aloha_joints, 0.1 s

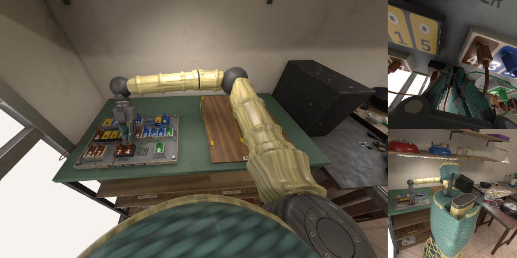R joints 95 24 88 100 129 87 93, 581 101 62, -55 18 -82, -31 -95 0, 11. Torso joints 492. Base. Head -22 46. Camera 125 -31 521, 64 -26 -72, -38 -93 0
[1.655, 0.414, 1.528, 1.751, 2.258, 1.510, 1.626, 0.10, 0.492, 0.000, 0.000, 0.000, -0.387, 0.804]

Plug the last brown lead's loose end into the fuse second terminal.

[1.656, 0.415, 1.529, 1.751, 2.259, 1.511, 1.625, 0.20, 0.492, 0.000, 0.000, 0.000, -0.385, 0.804]
